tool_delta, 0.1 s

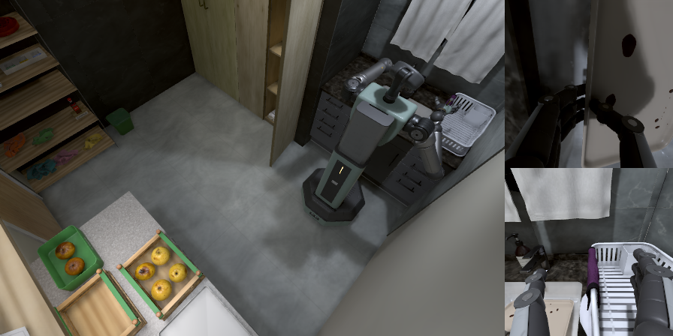R 1348 1369 1376, 67 18 72, 74 -5 -67, 126, tips 0 -75 145, 23 74 147, 0 74 147, -23 74 147. L 1123 1651 1520, -9 99 -9, 70 13 71, 0, tips 0 9 143, 23 -9 147, 0 -8 147, -23 -9 147. Base. Camera 2427, 0 85 53, 100 0 0

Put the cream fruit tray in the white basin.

R500500500 L500497518508500500499t500496498i500504499m500503499r500503499 B500500500
